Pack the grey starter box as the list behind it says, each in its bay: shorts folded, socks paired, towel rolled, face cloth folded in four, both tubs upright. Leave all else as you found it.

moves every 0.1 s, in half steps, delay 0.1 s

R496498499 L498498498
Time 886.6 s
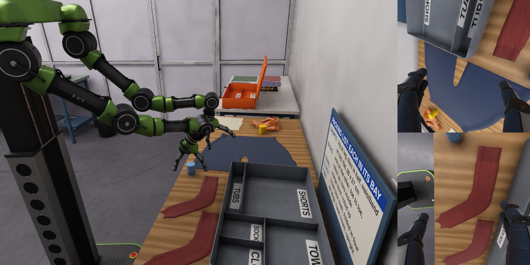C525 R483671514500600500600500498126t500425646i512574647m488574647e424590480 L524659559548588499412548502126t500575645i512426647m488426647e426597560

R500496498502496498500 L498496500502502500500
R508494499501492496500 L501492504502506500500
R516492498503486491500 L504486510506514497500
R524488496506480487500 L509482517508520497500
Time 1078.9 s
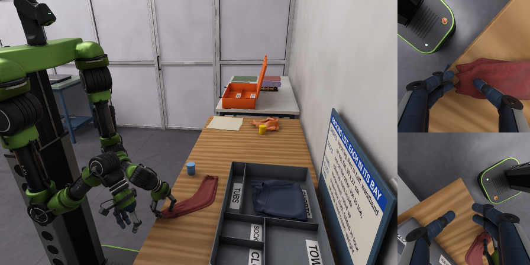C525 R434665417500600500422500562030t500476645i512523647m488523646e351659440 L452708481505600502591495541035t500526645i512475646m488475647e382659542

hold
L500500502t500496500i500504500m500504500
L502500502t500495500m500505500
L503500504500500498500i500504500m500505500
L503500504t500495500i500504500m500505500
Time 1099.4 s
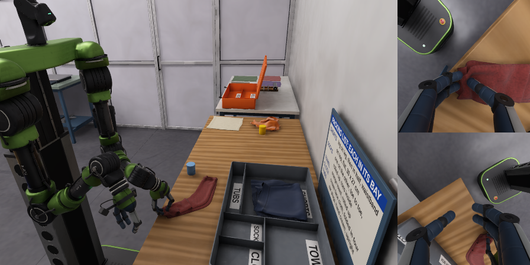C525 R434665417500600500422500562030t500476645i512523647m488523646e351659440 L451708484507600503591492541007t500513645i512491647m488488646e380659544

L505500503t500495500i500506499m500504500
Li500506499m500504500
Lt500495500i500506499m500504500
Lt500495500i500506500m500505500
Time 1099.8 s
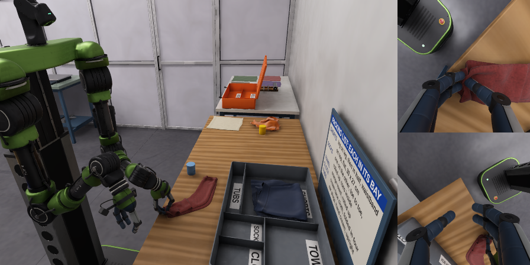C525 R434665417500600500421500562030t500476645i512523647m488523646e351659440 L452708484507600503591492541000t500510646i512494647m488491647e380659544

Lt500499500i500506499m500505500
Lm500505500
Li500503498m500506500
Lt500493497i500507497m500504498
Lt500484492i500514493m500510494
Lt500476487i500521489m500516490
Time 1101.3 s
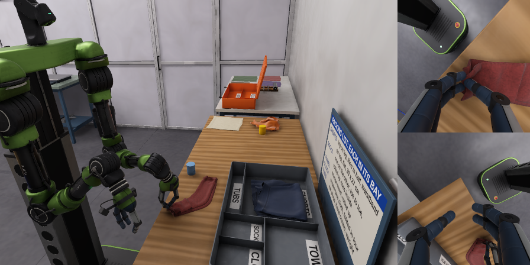C525 R434665417500600500422500562030t500476645i512523647m488523646e351659440 L456701486480598491589522540000t500509645i512496647m488496646e389658539

L528488512483500535500
L528490512483500535500
L528490512485500535500
L530494511485500535500
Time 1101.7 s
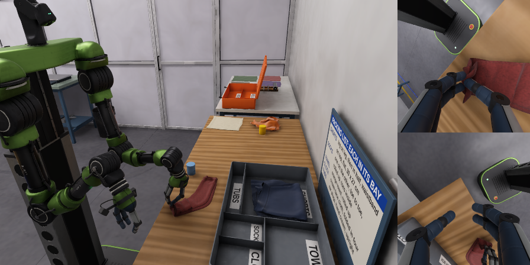C525 R434665417500600500422500562030t500476645i512523647m488523646e351659440 L461699487459589482582545537000t500509645i512496647m488496646e398656535

L532500513485500535500
L537510515485500535500
L539516516485500533500
L537516516486500528500
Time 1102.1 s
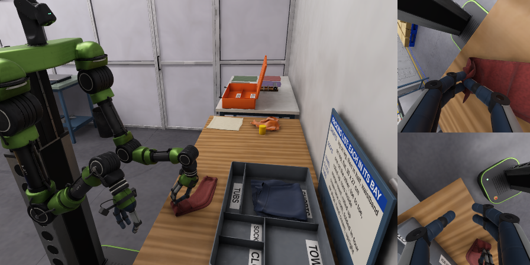C525 R434665417500600500422500562030t500476645i512523647m488523646e351659440 L467699489441576474569565531000t500508645i512496648m488496646e411652533

L533516515488500526500
L526512510491500520500
L519510507492500515500
hold
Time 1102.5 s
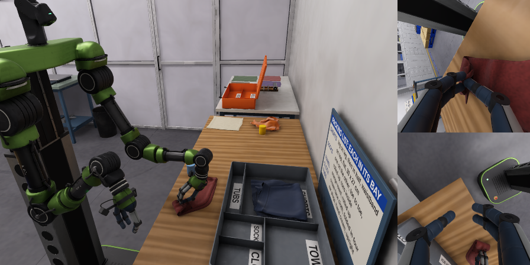C525 R434665417500600500421500562030t500476645i512523647m488523646e351659440 L473702492429564469558577526000t500508645i512496648m488496646e421648533

hold
L498500502
hold
hold
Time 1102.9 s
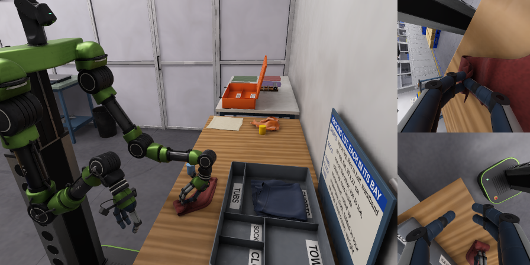C525 R434665417500600500421500562030t500476645i512523647m488523646e351659440 L473703492428561468556579525000t500508645i512496648m488496646e422647533

hold
hold
hold
L498498500
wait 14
L504502501502500498500
L509504503503500493500
hold
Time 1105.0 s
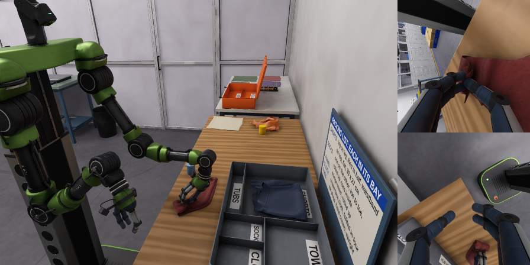C525 R434665417500600500422500562030t500476645i512523647m488523646e351659440 L474703492428562468557578526000t500508645i512496648m488496646e422647533

L502500502
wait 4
L498498500t500479489i500519490m500515492
L496496501t500492495i500504495m500502496
L494494499t500507500i500490499m500489500
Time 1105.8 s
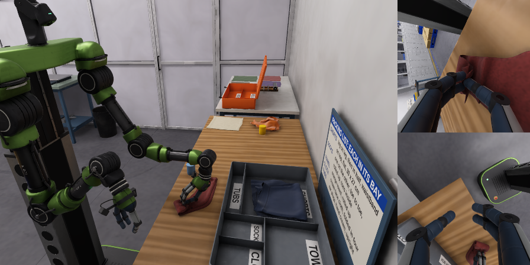C525 R434665417500600500422500562030t500476645i512523647m488523646e351659440 L475703492430564469558577526000t500508645i512495648m488495646e422647533

L494494499t500512501i500486499m500486500
L494494499t500514502i500485500m500485501
L496494499i500490500m500492501
L496494499t500503500i500496500
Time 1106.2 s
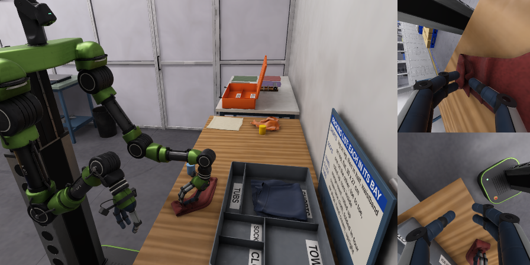C525 R434665417500600500422500562030t500476645i512523647m488523646e351659440 L474702492430564469558577526023t500520646i512481646m488481646e421648533

L496494499i500500501
L494494499t500499500i500501500
L494494499m500501500
hold
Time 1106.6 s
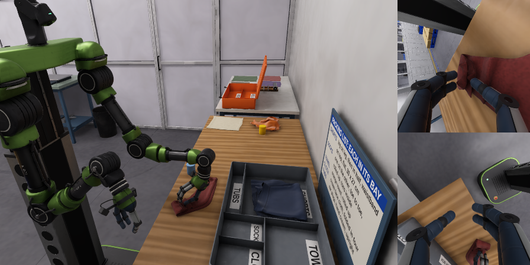C525 R434665417500600500421500562030t500476645i512523647m488523646e351659440 L473701492430564469558577526023t500521645i512481647m488480647e421648533

hold
hold
L507494503502500498500t500504500i500496500m500496500
L515488506501500496500t500512500i500488500m500488500
L523480506505500491500
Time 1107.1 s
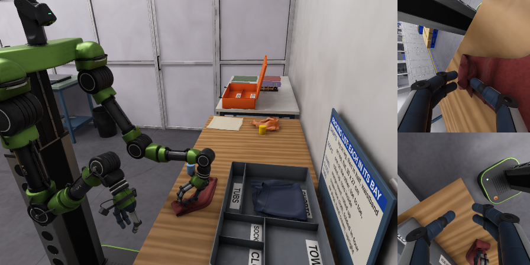C525 R434665417500600500422500562030t500476645i512523647m488523646e351659440 L474701492430565469559576527026t500522646i512479646m488480647e421648533

L525474506506500485500
L517470503510500476500
L504466499513500468500
L493464497516500463500
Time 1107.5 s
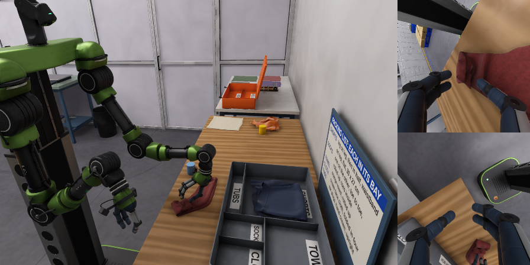C525 R434665417500600500422500562030t500476645i512523647m488523646e351659440 L478697493438573472567568530046t500532646i512469646m488469647e419649532

L490464498516500461500
L490464498516500463500
L490468498516500463500
L485478494518500463500
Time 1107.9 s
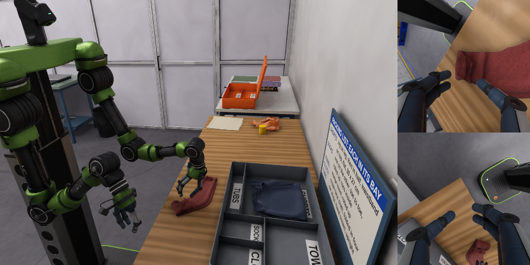C525 R434665417500600500422500562030t500476645i512523647m488523646e351659440 L477691492457588481580547536046t500532646i512469646m488469647e410653532

L478490491518500463500
L472498488516500461500
L470502489516500461500
L468504489516500461500
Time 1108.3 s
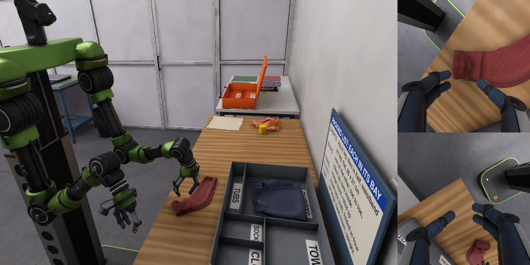C525 R434665417500600500422500562030t500476645i512523647m488523646e351659440 L474689491479597491589523540046t500532646i512469646m488469647e399656534

L468506487516500463500
L468506487516500463500
L470508489516500463500
L470506489516500463500
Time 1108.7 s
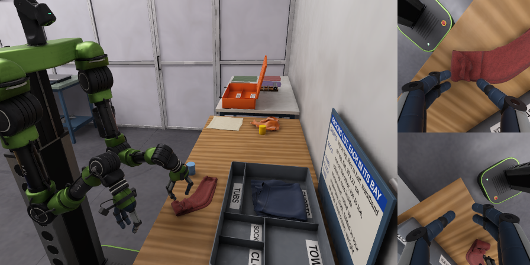C525 R434665417500600500422500562030t500476645i512523647m488523646e351659440 L470690489503600501591497541046t500532646i512469646m488469647e389658537

L472506490515502467500
L478504491512502474500
L483504495507500481500
L490502498504500489500
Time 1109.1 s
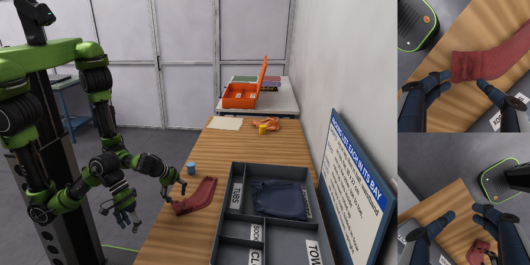C525 R434665417500600500421500562030t500476645i512523647m488523646e351659440 L466691487522597510589476539046t500532646i512469646m488469647e384659540

hold
hold
hold
hold
L498510502t500499500
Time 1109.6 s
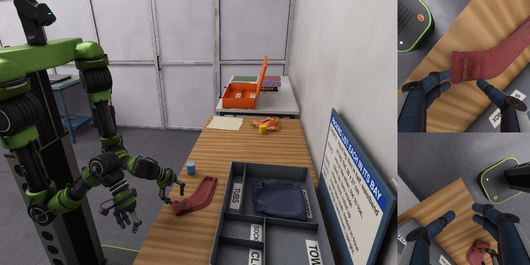C525 R434665417500600500422500562030t500476645i512523647m488523646e351659440 L465692487525596511588473539046t500532646i512469646m488469647e383659541

L496522503t500496499i500503499m500503499
L494536503498500502500t500498500i500502500m500502500
L494544503t500496499i500503500m500503500
L495548505498500502500t500501500i500499500m500499500
